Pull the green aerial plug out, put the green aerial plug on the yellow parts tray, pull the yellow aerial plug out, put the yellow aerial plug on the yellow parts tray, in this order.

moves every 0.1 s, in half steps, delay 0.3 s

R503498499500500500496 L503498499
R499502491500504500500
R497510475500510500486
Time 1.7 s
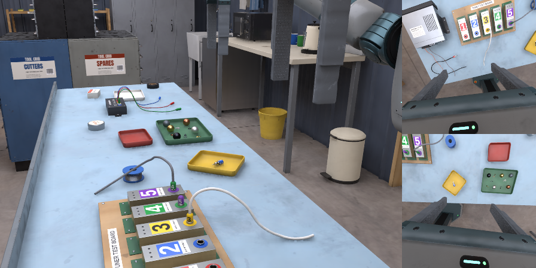C519 R510533510500600500482500598128e556479581 L532528375500600500482500598128e590477314

R489522451501518503500
R480536424501528503489
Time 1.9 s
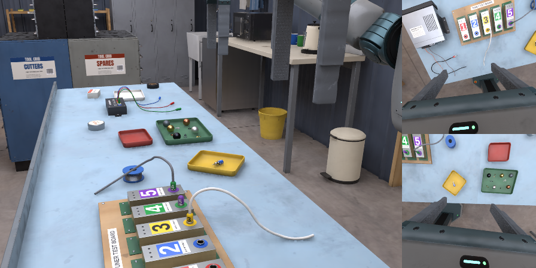C519 R510533510500600500482500598124e556479581 L532528375500600500482500598128e590477314

R475544403501534503500e446480422
R471550391501540503489e440480409
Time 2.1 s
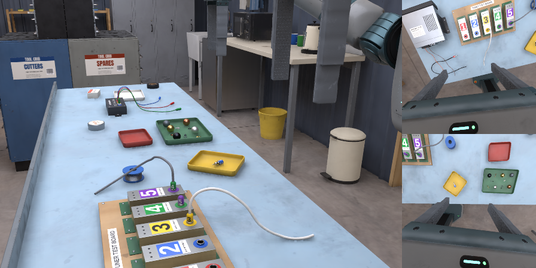C519 R509535507500600500487500599114e554479579 L532528375500600500482500598128e590477314

R470552386500542504500e441482401
R470554386500544504490e441490396
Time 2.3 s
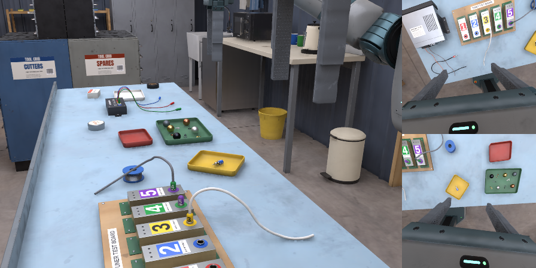C519 R507539499500600501497499600103e549477573 L532528375500600500482500598128e590477314

R468554385499542504500e442496393
R468554385499542504489e444500387
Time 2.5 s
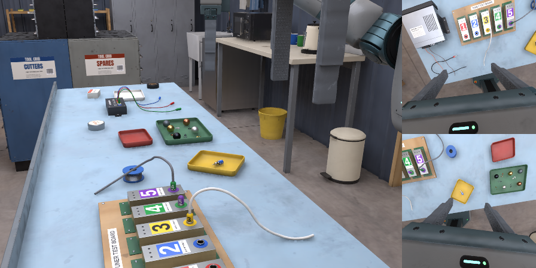C519 R504543490499600502509498600092e544475564 L532528374500600500482500598128e590476314

R468554385499542504500e449504385
R468554385500544506489e453508382
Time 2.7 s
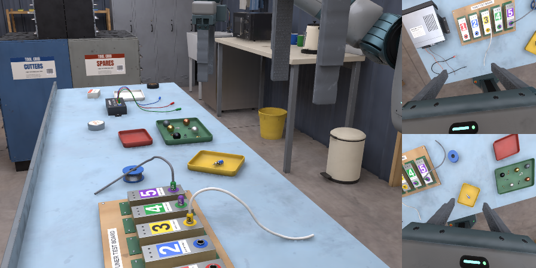C519 R501548480498600502522498598082e539474555 L532528374500600500482500598128e590477314

R468552385500544506500e456514379
R468552385500544506489e461518376
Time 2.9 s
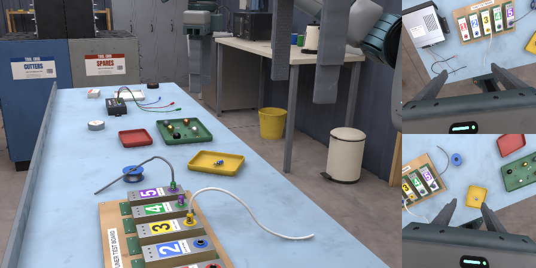C519 R498553470498600503534498594071e535474545 L532528374500600500482500598128e590476314

R468554385499542504500e466524374
R468554385499542504493
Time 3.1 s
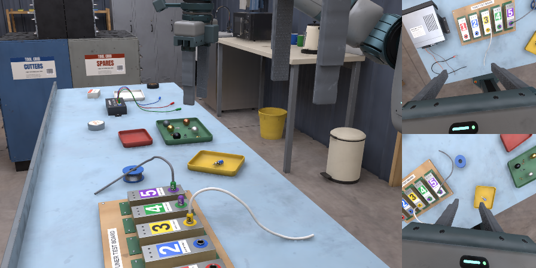C519 R495557461497600504546498589060e531475535 L532528374500600500482500598128e590476314

R471558395499540504500
R473566407500536504500
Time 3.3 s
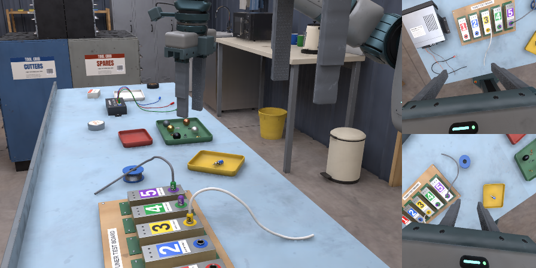C519 R492562451497600504557498582049e528476524 L532528374500600500482500598128e590476314

R479576432499528504500
R484582458499518504500
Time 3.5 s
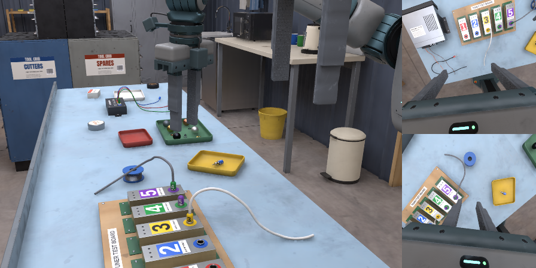C519 R489567441497600505566498575042e525479514 L532528374500600500482500598128e590476314

R489578483 L502498505
R494564498499504502497
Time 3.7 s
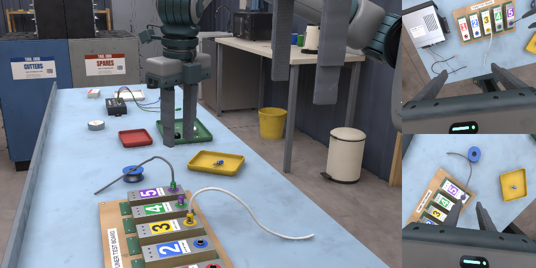C519 R487574434497600506573498568042e524483505 L532528374500600500482500598128e590476314

R497542503
R501522503
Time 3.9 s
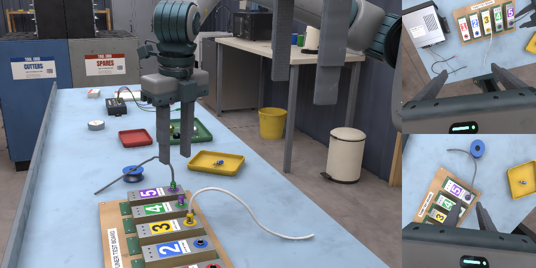C519 R486581432496600506576499565042e522487502 L532528374500600500482500598128e590476314

hold
hold
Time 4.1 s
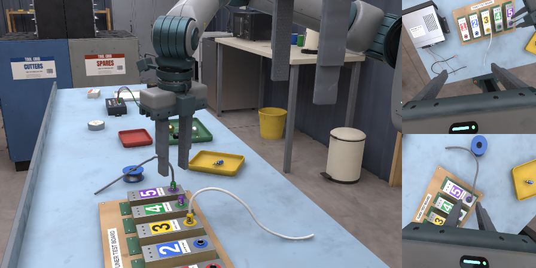C519 R486586432496600506576499565039e521490502 L532528374500600500482500598128e590476314

hold
hold
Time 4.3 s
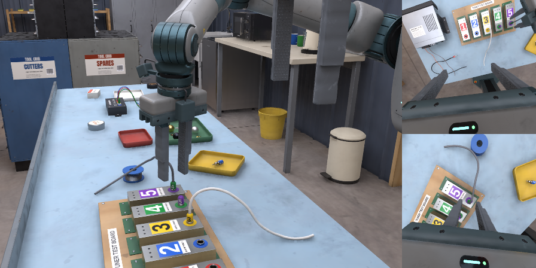C519 R486587432496600506576499565039e521491502 L532528374500600500482500598128e590476314

hold
hold
hold
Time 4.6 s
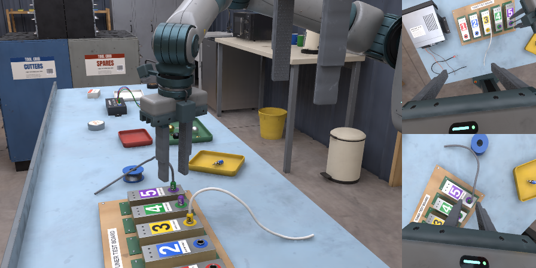C519 R486587432496600506576499565039e521491502 L532528374500600500482500598128e590476314

R503496503
R504494506
hold
R503496503
hold
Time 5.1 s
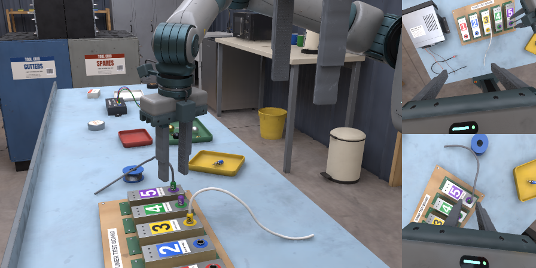C519 R486586432496600506576499565039e521491502 L532528374500600500482500598128e590476314

hold
R501512503500500500496e499506491
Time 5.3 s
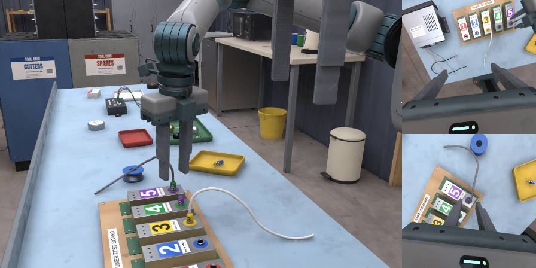C519 R486586432496600506576500565039e521490502 L532528374500600500482500598128e590476314

R499524504500500500491
R498534506
R499534504
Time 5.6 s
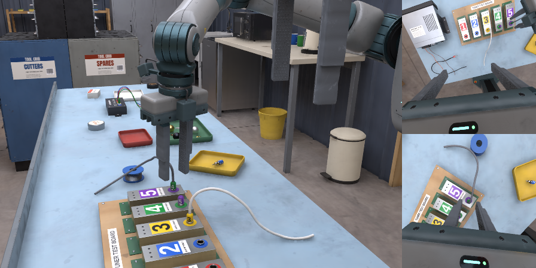C519 R486587432496600506576500565035e521490502 L532528374500600500482500598128e590476314

R500524504
hold
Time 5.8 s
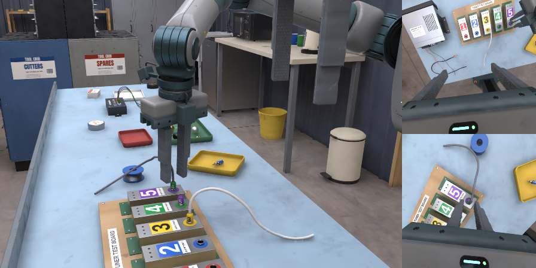C519 R485589432496600506576499565030e521492501 L532528374500600500482500598128e590476314

hold
R503498503499500502470
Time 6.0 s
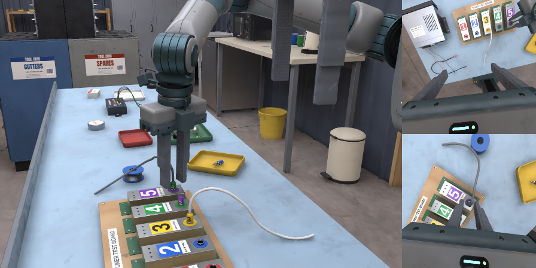C519 R485592432496600506576499565030e520493501 L532528374500600500482500598128e590476314

hold
hold
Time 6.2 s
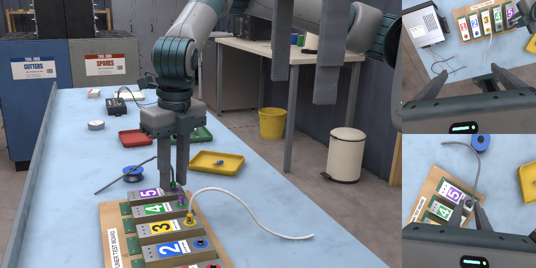C519 R485593432496600506576499565030e520493501 L532528374500600500482500598128e590476314

hold
hold
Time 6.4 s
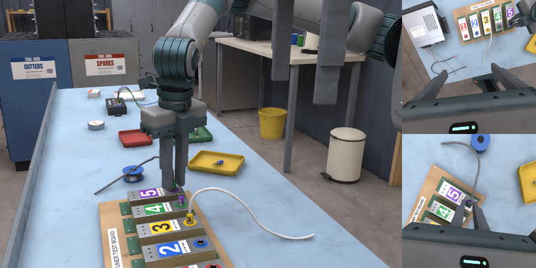C519 R485593432495600506576500565011e520493501 L532528374500600500482500598128e590476314

hold
R501490503
R501482503
R501472503
R501460503
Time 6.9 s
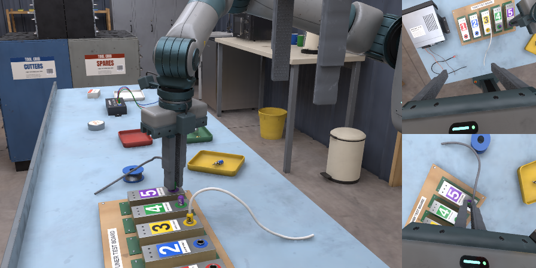C519 R485593432495600506576500565011e520493501 L532528374500600500482500598128e590476314

R502442501
R504430501
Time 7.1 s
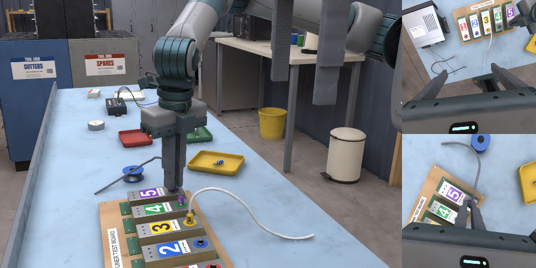C519 R485592432496600506576500565011e520493502 L532529374500600500482500598128e590476314

R503440503
R501454503
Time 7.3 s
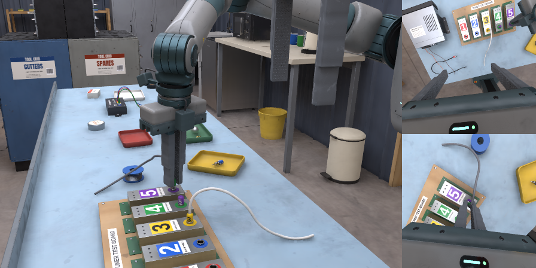C519 R485588432496600506576500565011e521491502 L532528374500600500482500598128e590476314

R499472502
hold
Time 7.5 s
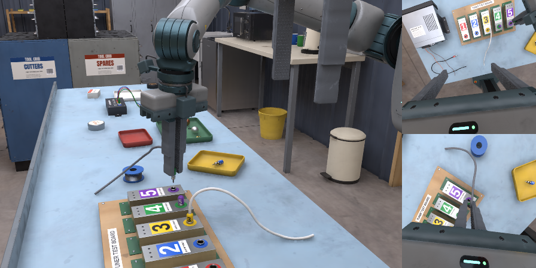C519 R486582432495600506576500565011e522488503 L532528374500600500482500598128e590476314

hold
hold
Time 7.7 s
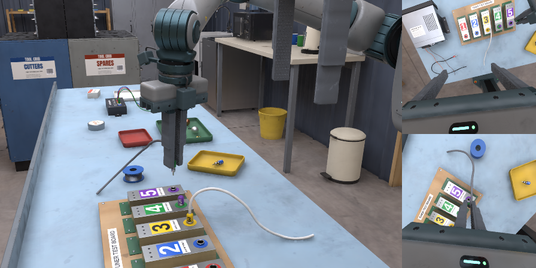C519 R485579432495600506576500565011e522487503 L532529374500600500482500598128e590476314

hold
hold
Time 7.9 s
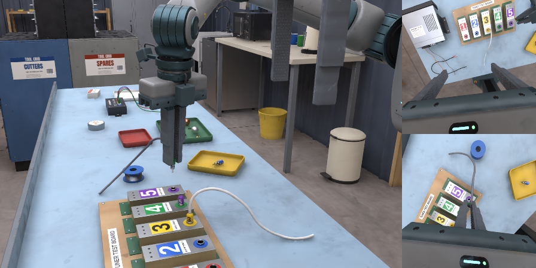C519 R485579432495600506576500565011e523486503 L532529374500600500482500598128e590476314

R511500517497494497500
R521502536497488492500
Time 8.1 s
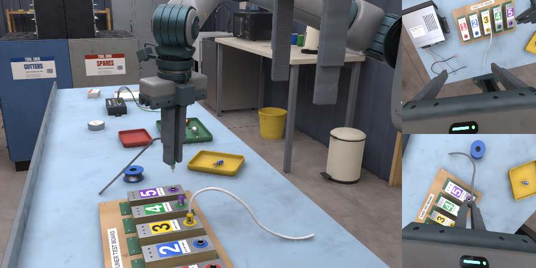C519 R485579432495600506576500565011e523486503 L532528374500600500482500598128e590476314

R536502563492480486500
R547504584490472481500e498510602
R558506601489468479500
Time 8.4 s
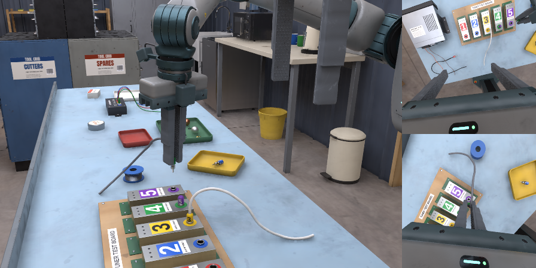C519 R486579433496600505575500566011e522486506 L532529374500600500482500598128e590476314

R562506609488464476500
R565506612488462476500
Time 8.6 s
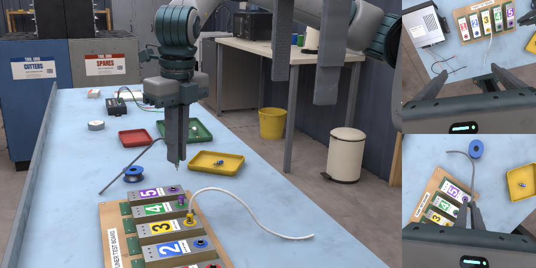C519 R489579438499600503571499571011e522487514 L532529374500600500482500598128e590476314

R565506612488462474500
R566506615488462474500
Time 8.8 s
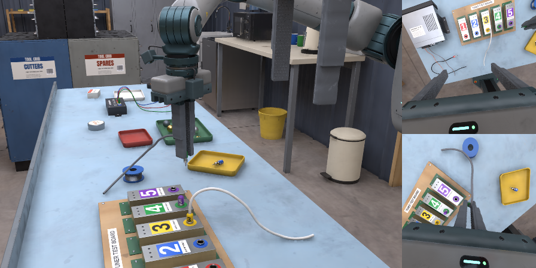C519 R494580447505600499563497577011e523488526 L532528374500600500482500598128e590477314

R566504613488462474500e525536610
R566506615488462476500e529538605
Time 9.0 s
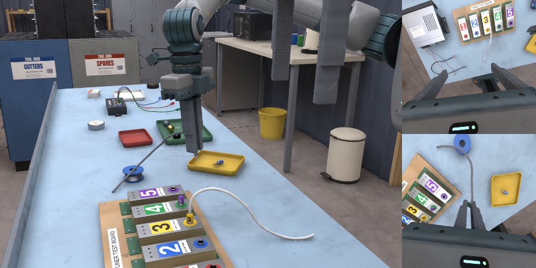C519 R499581456512599496554497584011e524491537 L532528374500600500482500598128e590477314

R565508612488462476500e532538597
R559524604490466477500e528544583
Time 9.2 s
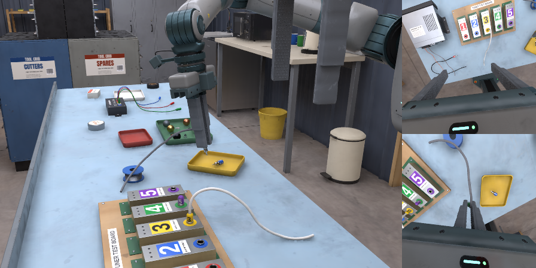C519 R505581466520598494544496590011e526494547 L532528374500600500482500598128e590477314

R552540588493470480500
R536550558495480485500
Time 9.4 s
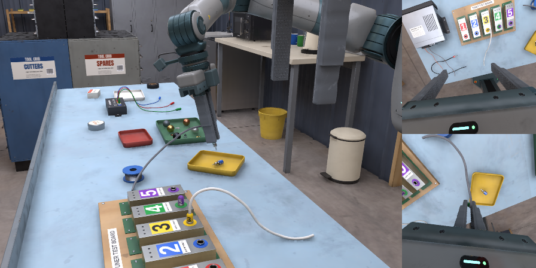C519 R510582475527596493533498594011e529497557 L532528375500600500482500598128e590476314

R520548531
R507532511499496497500
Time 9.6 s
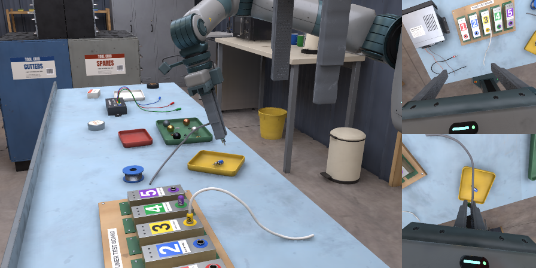C519 R515584484534594492523499597011e532501563 L532528375500600500482500598128e590477314

hold
hold
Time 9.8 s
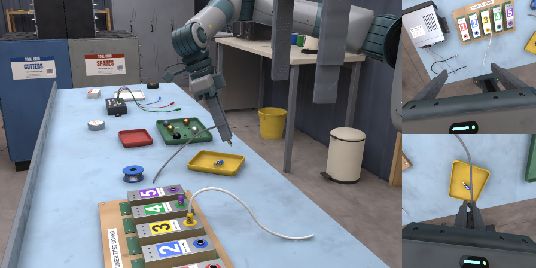C519 R518589489538592493518500598011e533504566 L532528375500600500482500598128e590477314

hold
hold
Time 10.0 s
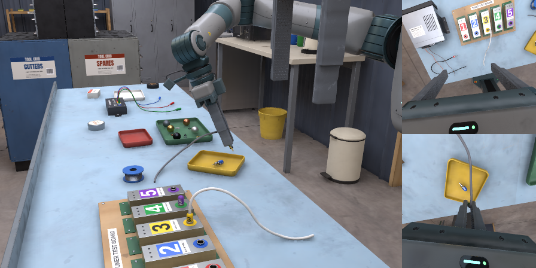C519 R518592490539592493517500599011e532506566 L532528375500600500482500598128e590477314

hold
R503498499
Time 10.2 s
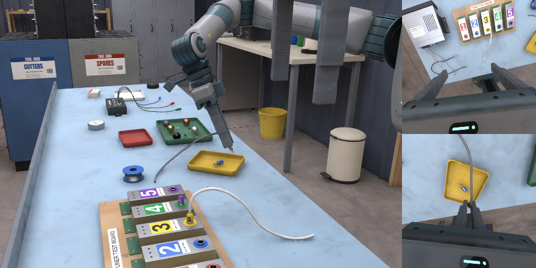C519 R518592490539592493516500599011e532506566 L532528375500600500482500598128e590477314

R501498496
hold
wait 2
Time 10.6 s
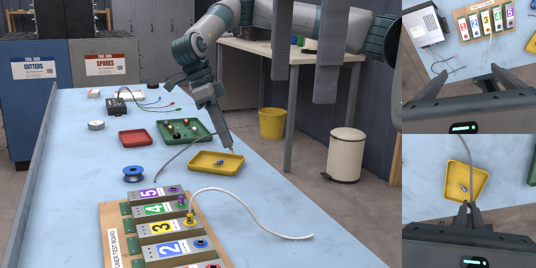C519 R518592490539592493517500599011e532506566 L532528375500600500482500598128e590477314

hold
R504510501
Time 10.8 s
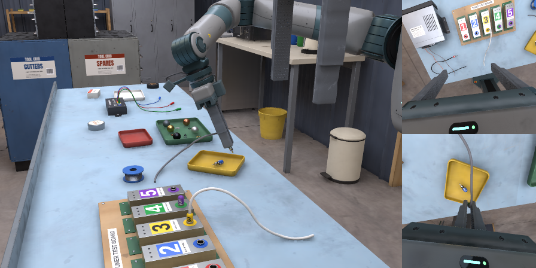C519 R518592489539592493517500599011e532506565 L532528375500600500482500598128e590477314

R504522501
R504532501
R502530501
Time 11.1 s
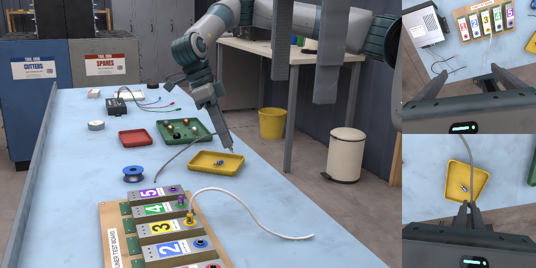C519 R518592489539592493517500599011e532506565 L532528375500600500482500598128e590477314

R500520500
hold
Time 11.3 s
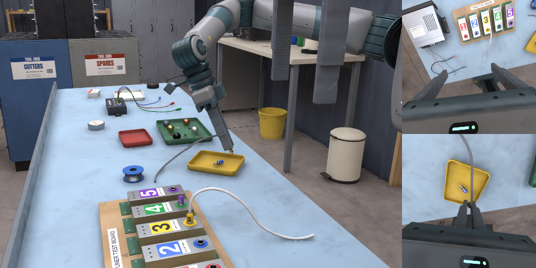C519 R519595490539592493517500599011e532507565 L532528375500600500482500598128e590477314

R502502501
hold
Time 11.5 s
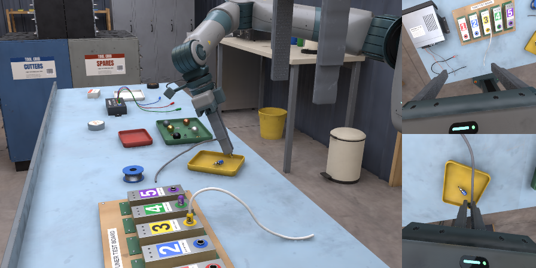C519 R518597490539592493517500599011e531509565 L532528375500600500482500598128e590477314

hold
hold
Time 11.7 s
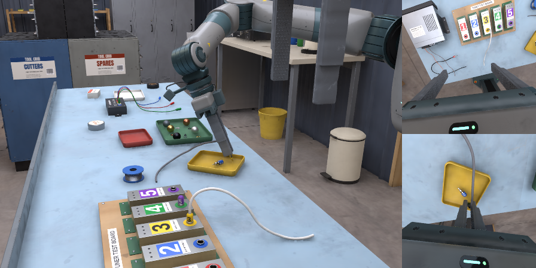C519 R518598490539592493517500599011e531509565 L532528375500600500482500598128e590477314

R503498499500500500513
hold
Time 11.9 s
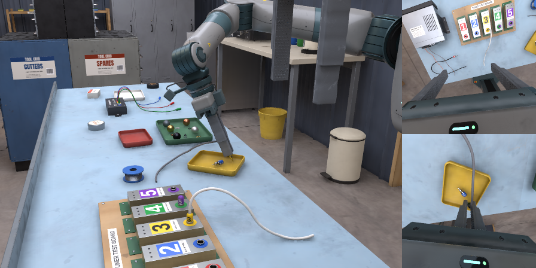C519 R518598490539592493517500599011e531509565 L532528375500600500482500598128e590477314

hold
hold
